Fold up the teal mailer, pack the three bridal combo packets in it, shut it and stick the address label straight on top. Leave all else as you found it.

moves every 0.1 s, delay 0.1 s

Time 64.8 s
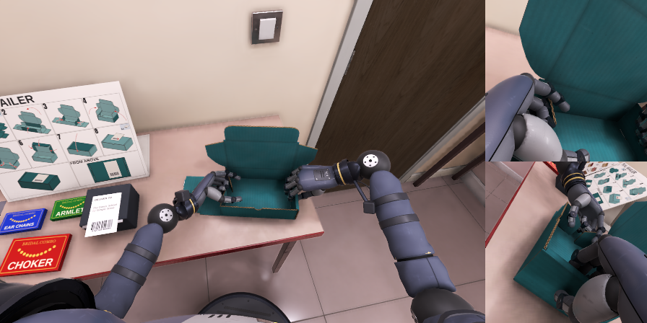C554 R538655332470595504405470500006t515539622i522559624m505560623r488560621l472562609e587622258 L495653339592539507506504400035t518488625i518420625m507457573r490460565l479461558e426630237 E509554

R495506501500501480500l500499500
hold
Rt504528486m500494498
hold
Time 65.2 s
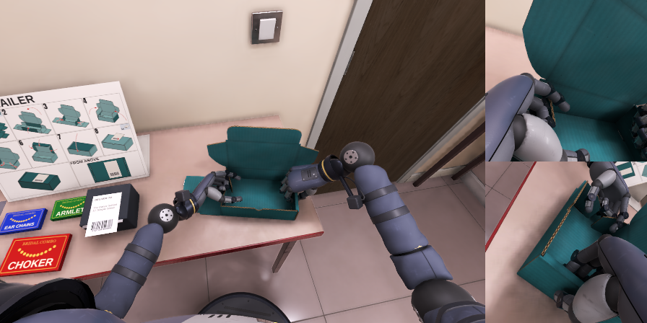C554 R538656332498600504400498501004t515539622i522557624m504557623r488557620l473559609e588621261 L495653339592539507506504400034t518488625i518420625m507457573r490460565l479461558e426630237 E509554

hold
L499501501
L499493501
L499482501
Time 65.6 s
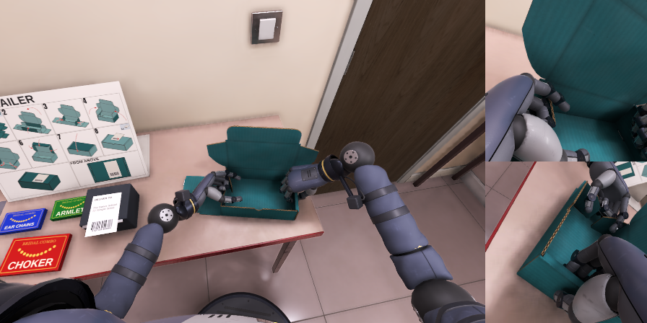C554 R538656332497600504400497501004t515539622i522557624m504557623r488557620l473559609e588621261 L495653339592539507506503400034t517488625i517420625m507457573r490460565l479461558e426630237 E509554

R500504501500500499500 L498473502
L481478502t500501499i500499500m500500502r500500501l500500501
L458489503500501501500
L445498504501504509500i500499500l500500501
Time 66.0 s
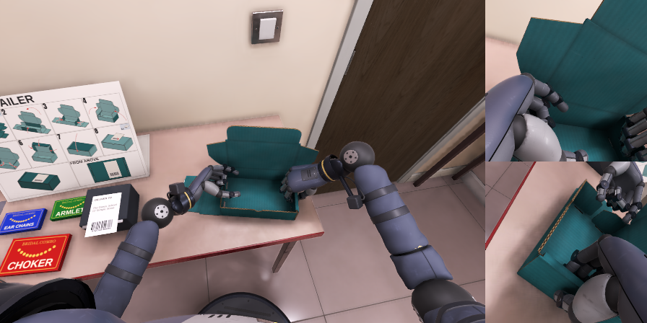C554 R538656332498600504400498501003t515539622i522558624m504557623r488557620l473559609e588621261 L492644338592538507506503400035t516488625i515419625m507457573r490460565l479461558e423629235 E509554

L446503503501507518500
L451506502501509524500
L455508502501510527500
L456508501501511527500
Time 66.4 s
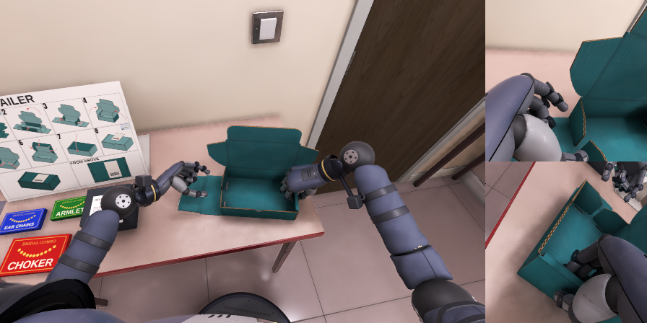C554 R538656332498600504400498501004t515539622i522558624m504557623r488557620l473559609e588621261 L470645339582558500497504400036t516489624i515418625m507457575r490460566l479461559e405622239 E509554

L457509501501511527500
L463508501501509523500
L473506501501507517500
L485503501500504510500
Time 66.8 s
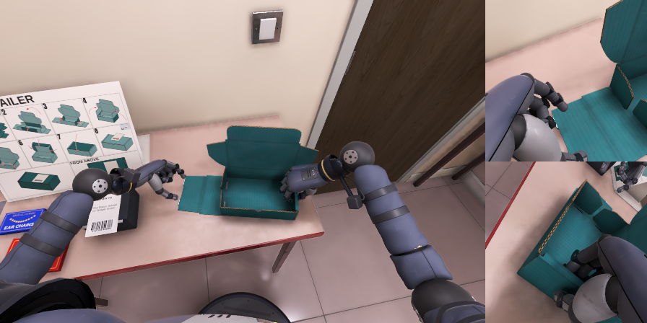C554 R538656332498600504400498501004t515539622i522558624m504557623r488557620l473559609e588621261 L451650339554584491481502402036t516489624i515418625m507457575r490460566l479461559e390612245 E509554

Ri498485494m500493497r500499500l500499500
hold
hold
hold
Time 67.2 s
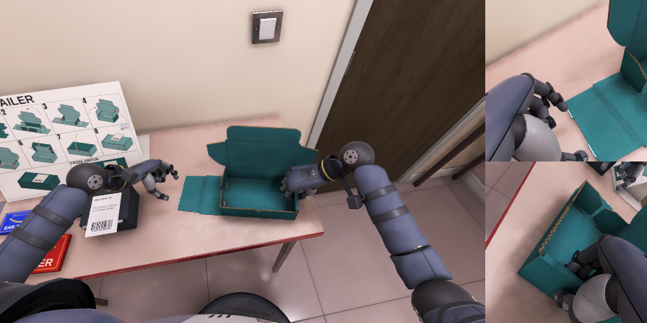C554 R538656332498600504400498500003t515539622i520558624m504557623r488557620l473558609e588621261 L446651339546588489477500403036t516489624i515418625m507457575r490460566l479461559e387610247 E509554

hold
Lt499500501i500499501
Lt499504501i501494501m499500508r500501503
Lt499512501i503486501m498492527r500503518l502504509
Lt500519500i505484500m498465545r498482545l500495534
Lt500518498i505486498m498443539r496445551l495465547
Lt501511498i503490498m500455522r498441534l490437532
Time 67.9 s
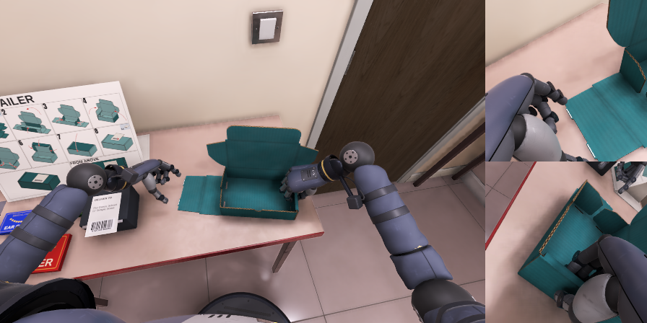C554 R538656332498600504400498500003t515539622i520558624m504557623r488557620l473558609e588621261 L447651339546588489477500403060t515501625i518404626m505447605r490461589l480465573e387610247 E509554

Lm500474503r500453509l492445509
Lm500487499r501479499l498470495
Lt500501500r500490498l501490496
R501504501500500501500 L499502500501500501500t500494501i500511501m500509500r500506499l502516504
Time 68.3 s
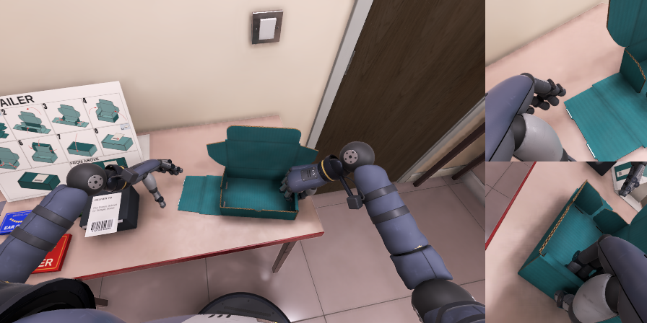C554 R538656332498600504400498500003t515539622i520558624m504557623r488557620l473558609e588621261 L447651339546588489477500403096t515512623i521394624m504399625r488397623l471401605e388610247 E509554

R502504501500500504500e497504496 L498504501502500502500t500489501i500516501r500510499l501507503
R503505500500500507500 L498506501502500502500t500486501i500514500m500513500r500511500l500506503
R505505500500501510500t504529486i500482493m501490496r500498499 L497508501503501503500t500489501i500512500m500512500r500512500l500506501
R506505500501501512500 L496510501504501504500i500513500m500512500r500512500l500516501
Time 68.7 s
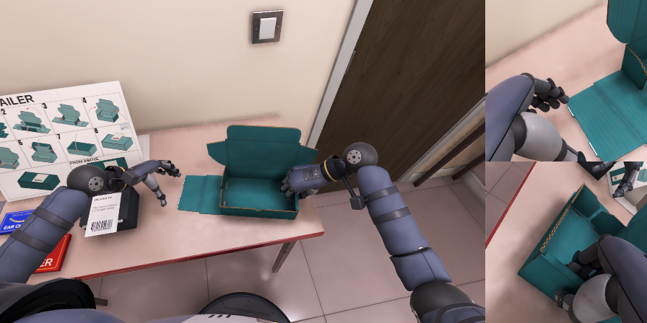C554 R538656332492600504400492500003t515539622i520558624m504558623r488558620l473558609e587621260 L446652339544589491477501403079t515502626i521409625m504408625r488405621l472408608e388610246 E509554

R507506500501500513500 L495510501504501505500t499496498i500513500m500512500r500512500
R507506499501500512500i500480492m501489495r500497499l500498500 L496509501504500505500t499492499i500512500m500512500r500512500l500510500
R506506499500501510500 L497508501503500504500t500490500i500505500m500510500r500512500
R504506499500501508500 L500506500502500501500t500488500i500505500m500505500r500505500
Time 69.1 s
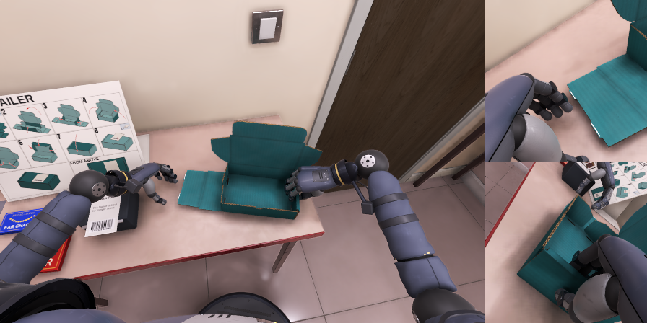C554 R539656332474596506403474500003t515541622i520559625m504558624r487558621l472559609e588622257 L444656339538592496476506403054t515493624i521425625m504423625r488420622l472424609e388610245 E509554

L505503500500501496500t500489500m500503500r500505500
R501506500499500499500 L510501500500502492500t500498500i500502500
R499505500499500495500t504527487i500480491m500489494l501497499 L514498501501503491500t501488498i500508499m500505499
R497504500499500491500 L515497501501504491500t500496500i500500501m500501500
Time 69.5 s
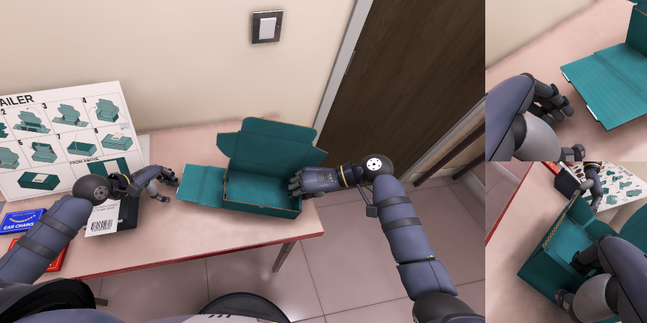C554 R540656332468594506405468500003t515540622i520559625m504558624r487558621l472558609e588623256 L446657339542591497475508404036t515481624i521430625m504429625r488428622l472427609e389611244 E509554

R496504500498501486500 L511496501501505493500t501487498i500505499m500503500
R495504500498501485500 L507497500501505495500t500502501i500495501m500498501
R497504500499501490500 Li501495500
Li501494501m500498500
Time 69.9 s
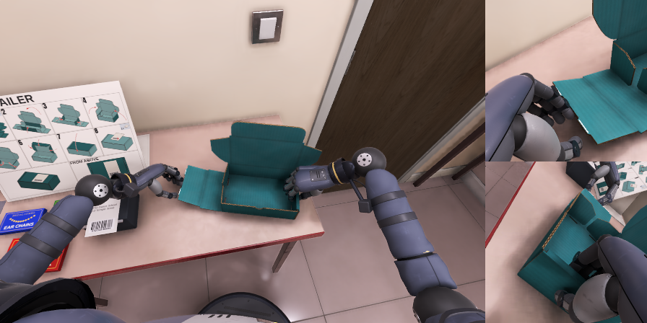C554 R539656332484599505401484500003t514540623i519558625m503557623r487557620l472557609e588622258 L450656339551586495470513406024t516472623i520434625m504432625r488429622l472427609e389611246 E509554

L501500500
Li501496501
R499505500500500498500t503518493i501488496m501494497r500499500l500499500 Li501497500
R494504498499501492500t500503499i500498499m500499499r500499500l500499500
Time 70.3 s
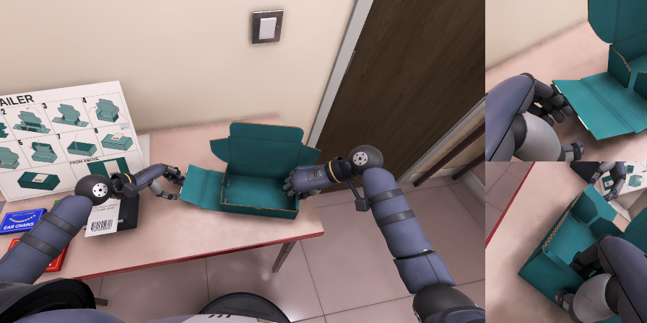C554 R539656332487599505401487501003t514540623i519558624m503557623r487557620l472557609e588621259 L450655339551586495469513406032t515477625i521429626m504430625r488429622l472427609e389610246 E509554

R490505498498502485500t500499500i500501500m500501500r500501500l500502500
R488507498498501477500t500499499i499503500m500503500r500503500l500504500 Li501499500
R489509500499500476500t501499499i499505500m500505500r500505500l500505500 L501499500501501500500
R493511500500500485500t501496499i500507500m500507501r500507500l500508500 L503493500502503499500
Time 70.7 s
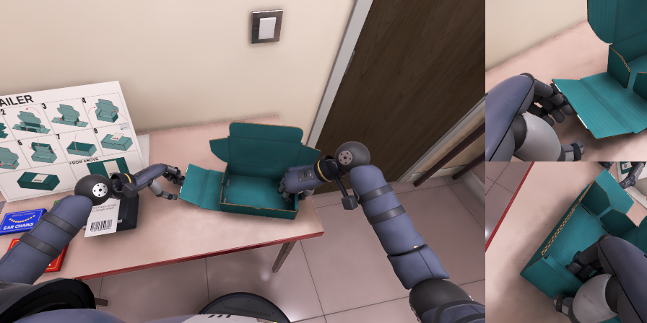C554 R537657331508600503400508502010t514533624i519559624m503558623r487558620l472558609e586621262 L450655339551586495469513406033t515477625i521428625m504430625r488429622l472427609e388610245 E509554

R496513500t501492500i501509501m500509502r500510501l500510501 L507489499503505498500
R499509499t501493500i502507501r500509501l500510500 L512488500504508499500
Rt501494500i501508501m501505501l500507500 L518486499507512500500i500500501
R501505499t500498500i502510502m501505501 L522479499512519501500
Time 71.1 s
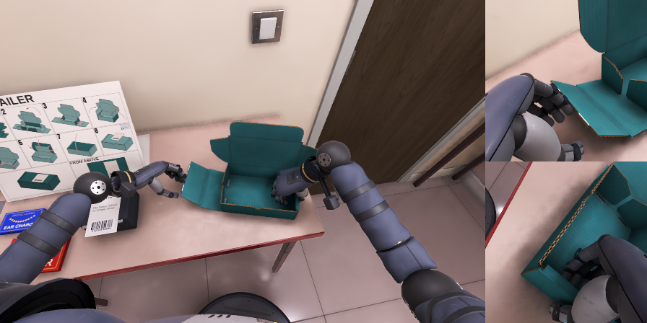C554 R536660332521598503402521502025t515524624i519563623m503566624r487568621l472569609e585620265 L453652339553585495463518409033t515477625i521428625m504430625r488429622l472427609e388610247 E509554

Rt500501501i502511503 L526474497517526500500
Ri502512503m501505502 L530474497519530500500i500501500
Ri502513503m500505502 L534479497520530499500
Ri502514503m500505502 L537486497520528498500
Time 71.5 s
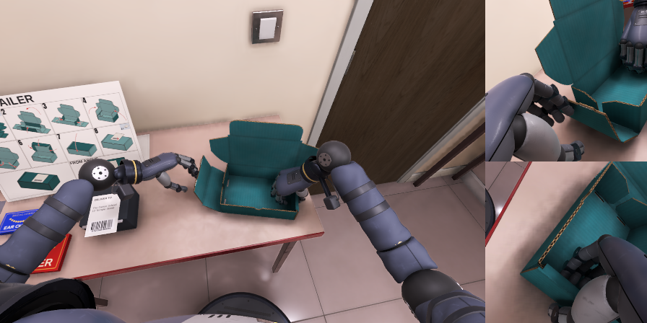C554 R536660332520598504402520502029t515523625i521564624m504569624r487571621l472572609e585620265 L463642338551586497436536432033t515477625i521429626m504430625r488429622l472427609e388610254 E509554

Ri502514503 L538494496519526498500
Ri501515503 L536502495519525497500i501500499
Ri501514502 L530509496517526496500
Ri500514502 L522515497514528497500
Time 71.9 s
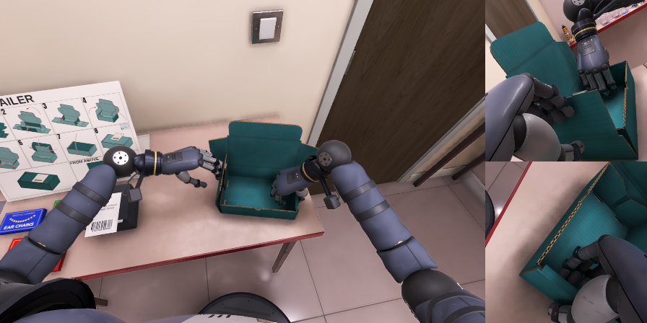C554 R535660332520598504402520502031t515523625i522568625m504572626r487571621l472572609e585620265 L479638337553585501418552475032t515477625i521430625m504430625r488429622l472427609e397615264 E509554

Ri500513501 L514518499511525498500
L507521500506514500500i500498501
Rm499500500 L504522500502504508500
Ri500512501 L506519499502500522500
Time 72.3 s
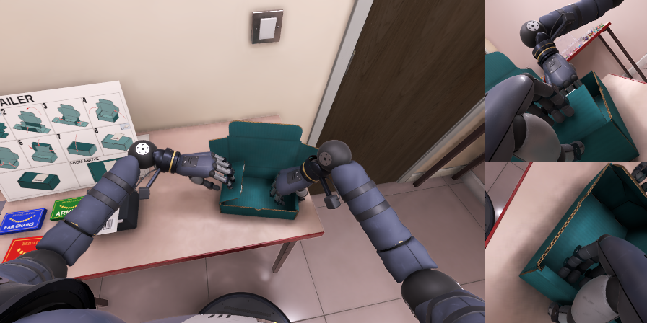C554 R535659332519598503402519502034t515523625i521571625m504573626r487571621l472572609e585620265 L486645335556583497418556511033t515477625i522429625m504429625r488429622l472427609e405618273 E509554

Ri500511501m499499500 L509516500504500534500
Rm500498500 L509518500505500539500
Ri500509501 L507518501505499534500
Rm501498499 L504512502503499519500i499501500
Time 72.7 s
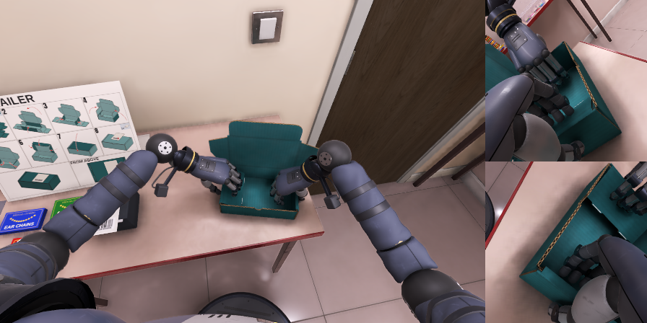C554 R535659332519598503402519502034t515523625i521572625m503572626r487571621l472572609e585620265 L487653335517599501402517513033t515477625i521429625m504429625r488429622l472427609e405614282 E509554

Lm500501500
Ri500507502
hold
Ri501507501 Li500502500m500502500
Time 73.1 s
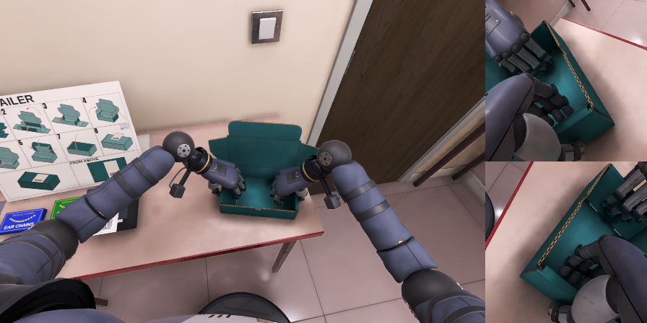C554 R535659332519598503402519502033t515523625i521572625m504570625r487571621l472572609e585620265 L488656335500600504401500513033t515477625i521428626m504429625r488429622l472427609e407614286 E509554

Ri501507501 Lt500498500m500501500r500501500
L500503503500501503500t500494500i500501500r500505500l500504500
L500506506501501506500m500500499
Ri500506501 L500505506500501504500t500494500m500499500r500505500l500505500
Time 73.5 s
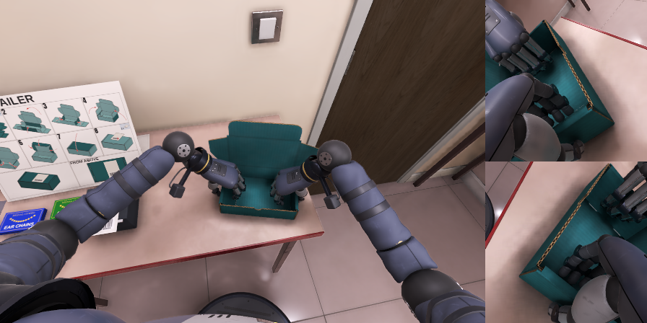C554 R535659332519598503402519502033t515523625i521572626m504570625r487571621l472572609e585620265 L488656335499600504401499513031t515475625i521429626m504429625r488431622l472428609e408614287 E509554

Ri500506501 L498503504499501499500t500495500r499500500l500505500
L496500503499500493500t500491498i500507499m500502500r500501500l500502500
Ri500505501 L495499502499500489500t501478492i500515496m500507498r500504499
L494498502498500486500t503467484i499522493m500511496r501507498
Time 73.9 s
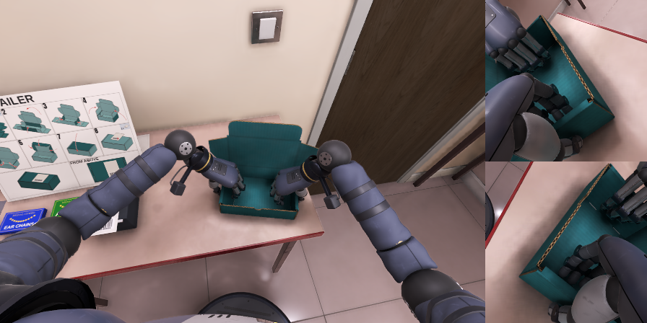C554 R535659332519598503402519502033t515523625i521572625m504570625r487571621l472572609e585620265 L487657337500600504401499514026t516469625i521429626m504429625r487433622l472434610e408613287 E509554

Ri500505501 L494497502498500485500t503468484i499520493r500507498
L496497502498500490500t503470485i499521493m500509497r500508498l500501500
L497498502499500497500t503472486m501510497r501508497
Ri500505501 L500500502501500506500t504474487i500521492r501508497l500502500
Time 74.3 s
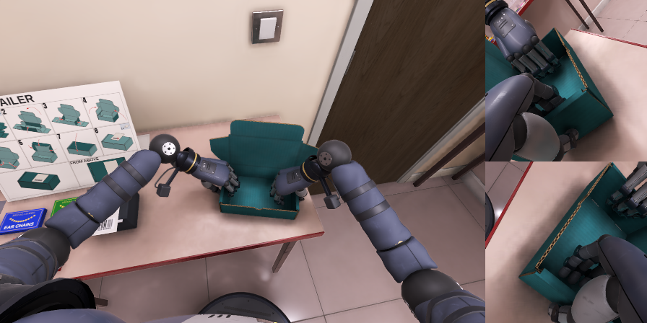C554 R535659332519598503402519502032t515523625i521571625m504570625r487571621l472572609e585620265 L485656337518598501403518514012t515461622i520434625m504434624r487435622l472434609e405614282 E509554

Rt500500499 L502504501502499514500t504474488i500519493m501508498r501507498l500503500
L504504501502499514500
Ll500502500
L501500501500500502500t503473486i499517494m500506498l500502500
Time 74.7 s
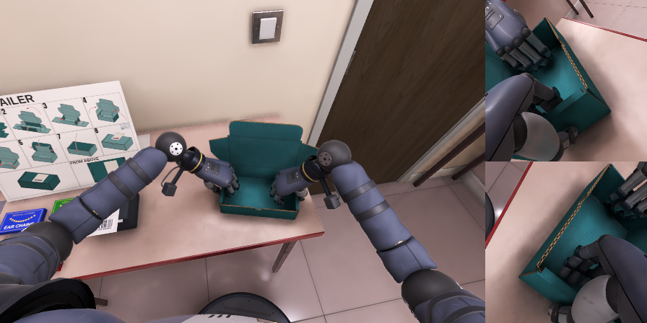C554 R535660332519598503402519502033t515523624i521571625m504570625r487571621l472572609e585620265 L485657337504600503401504514004t516458622i521440624m505439623r488440620l472437609e406613285 E509554

Rt500501500i500502501 Lr500504499l500502500
Rt500506499i500498500m500499500 Lt503474486i499516494
Rt500505500i500499500r500501500l500501500 Lt502487494i500508497m500503499r500502499
Rt500501500i500501500m500502500r500503500l500503500 Lt501500500i501500500m500499500r501500500l500499500
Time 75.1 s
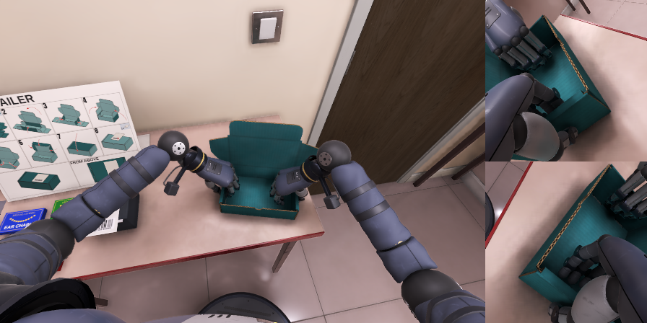C554 R535660332519598503402519502032t515523624i521571625m504570625r487571621l472572609e585620265 L485657337503600503401502514004t515458622i520440624m505440623r488440620l472439609e406613286 E509554

Rt500496500i500504500m500505500r500505500l500505500 Lt500502500i500498500m500498500r500498500l500497500
Rt500495500i500505500m500506500 Lt500502500i500497500m500497500r500497500l500495500
Rt500495500i500505501 Lt500503500i500496500m500496500r500496500l500495500
Ri500506501 Lt500512501i500492500m500492501r500493500l500491500
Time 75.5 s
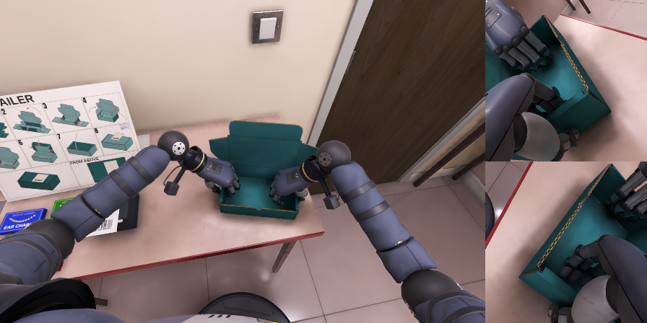C554 R535660332519598503402519502036t515521624i521571624m504573625r487575621l472577609e585620265 L485657337503600503401502514009t516461622i521437624m505437623r488438621l472436609e406613286 E509554

Rt500499500i500506502 Lt500513501m500494501r500493501
Ri500507502m499502501 Lt499511501i500496501m500497501
Ri501508502 Lm499499501
Lt500503501r499499500
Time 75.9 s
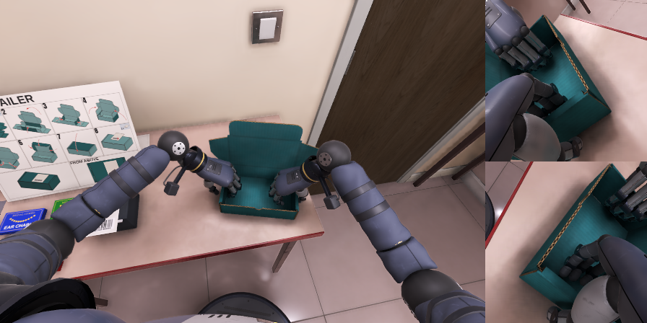C554 R535660332519598503402519502040t515518624i521572625m504575625r487576621l472577609e585620265 L485657337502600503401502514029t515474623i521430625m505430624r488431621l472428610e406613286 E509554

Ri501509502m500502501 L504502500501500508500e508501505
Ri501510502 L508504499503501520500e519500517
R503502500500501498500 L508507500503500520500r500499500
R505492501500502498500i500511501 L504512502502500511500
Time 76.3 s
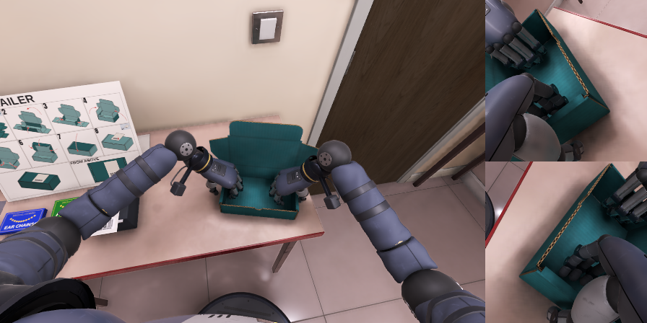C554 R535660332519598503402519502040t515518624i521572625m504575625r487576621l472577609e585620265 L486658337489599505402489515032t515477624i521430625m504430625r487430621l472427609e410613289 E509554

R505481502498503504500 L500512501500500503500
R504471502494505514500i500500499m500499499
R507469501494504521500i500494499e504500495 L496508500i500496501
R513470501498502524500e506502489 Lm500499500
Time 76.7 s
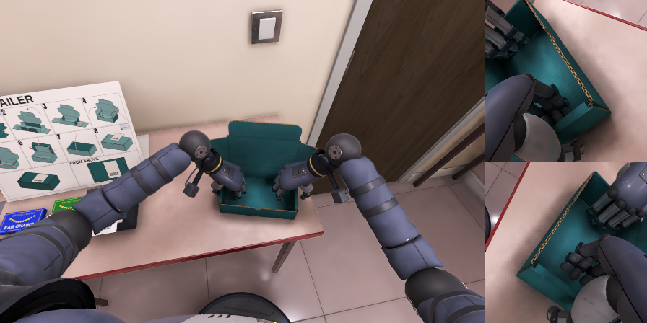C554 R536652332511599499401511506046t515518624i521582626m504577626r487576621l472578609e586619266 L487660337481598507403480514030t515477624i521433624m504430625r487429621l472427609e413613291 E509554

R519479503504501521500i500496500 Li500495502
R524491507509501514500 Lm501498501
R519500508508501507500 Li500493502
R509502505
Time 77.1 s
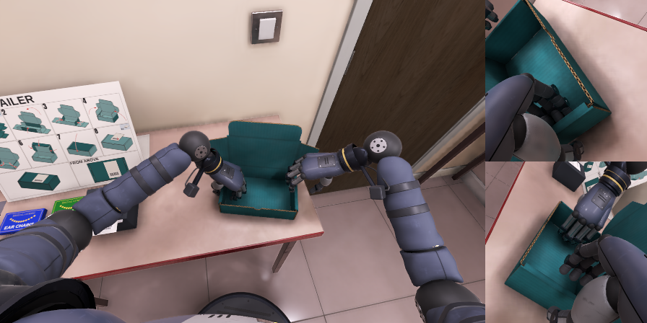C554 R543643334482598504402482508042t515518624i521576626m504576625r487576621l472578609e590620260 L487660337481598507403480514030t515477624i521433624m504430625r487429621l472427609e412613291 E509554

R502501503501500500500 Li500492502
R499501502500500500500 Li500491502m500499501
R499501501
R500505500 Li500490502
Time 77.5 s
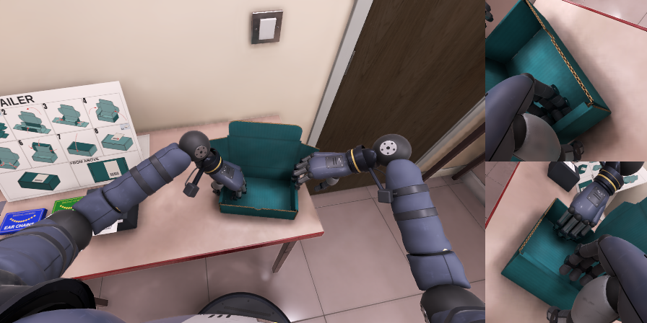C554 R545643335480598507402479507042t515518624i521575626m504576625r487576621l472578609e591620259 L487660337481598507403480514031t515477624i521433625m505429625r487429621l472427609e413613291 E509554

R501511500500501500500 Lm499499501
R501517500 Li499489502
R500519501500501500500
R500518501 Li500488502
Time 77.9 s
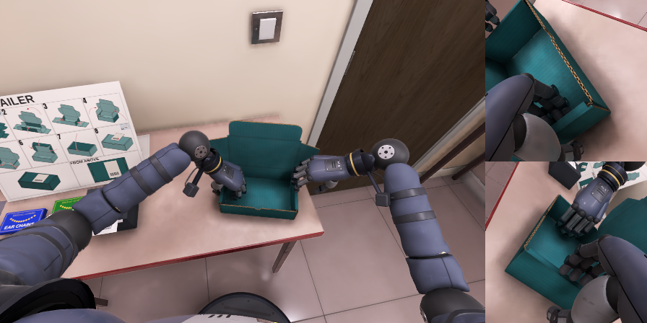C554 R545647335479597508403478508042t515518624i521576625m504576625r487576621l472578609e590621258 L487660337481598507403480514031t515477624i521432625m504429626r487429621l472427609e412613291 E509554

R500517501
Lm500501500
Ri499499501 Li501488502
Ri499498501 Li501487502
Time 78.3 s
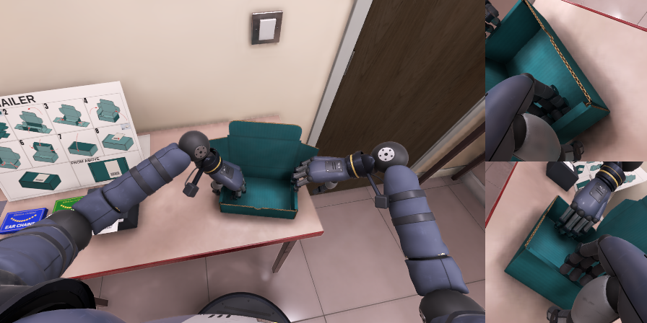C554 R545647335477597508403476508043t515518624i521576625m504576625r487576621l472578609e590621258 L487660338481598507403480514031t515477624i520432625m504429626r487429621l472427609e413613292 E509554

R500507501m501499501
R500492502
R501474502497505502500 Li501486501
R504457502496513511500
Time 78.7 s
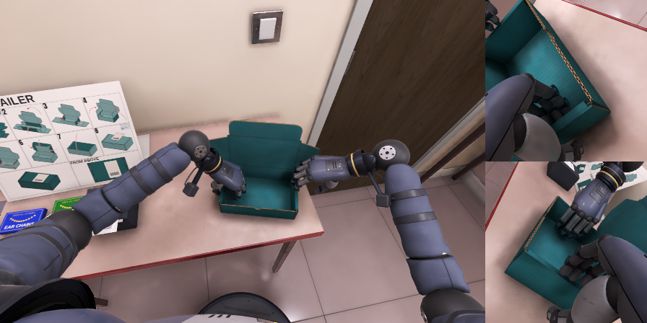C554 R545644334478597507403477509042t515518624i520575626m504575626r487576621l472578609e591621257 L487660337481598507403480514031t515477624i521432625m504430626r487429621l472427609e413613291 E509554

R507456501495519518500i501501500 Li500485501m501500499
R507463501494521522500e491509482
R507469501494522524500e486512479 Li500486502
R507471501494522524500e484513477
